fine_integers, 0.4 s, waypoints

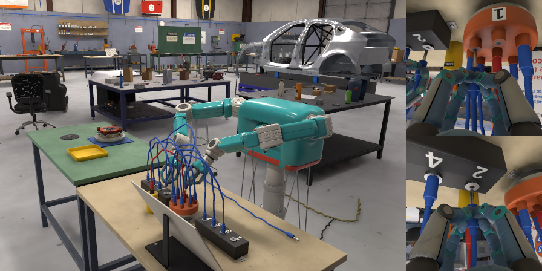R 585 -173 115, 52 25 -82, 27 86 43, 6, tips 0 -6 120, 5 0 120, 0 14 121, -18 0 122. L 551 -46 144, 64 -17 -75, -40 77 -51, 7, tips 0 4 119, 6 0 119, 0 -16 122, -16 0 121. Base. Camera 1401 1173 803, -58 -76 -28, -80 60 2
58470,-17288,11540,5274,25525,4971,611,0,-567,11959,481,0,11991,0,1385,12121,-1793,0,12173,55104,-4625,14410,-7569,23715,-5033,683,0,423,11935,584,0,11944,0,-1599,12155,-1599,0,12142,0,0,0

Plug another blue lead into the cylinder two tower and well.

58512,-17281,10523,5295,25623,4909,0,0,761,11037,-1634,0,10280,-300,-915,10621,907,-300,10473,55032,-4626,13572,-7558,23722,-5025,57,0,-812,11020,-1430,0,10433,0,840,10530,822,0,10619,-3,0,0
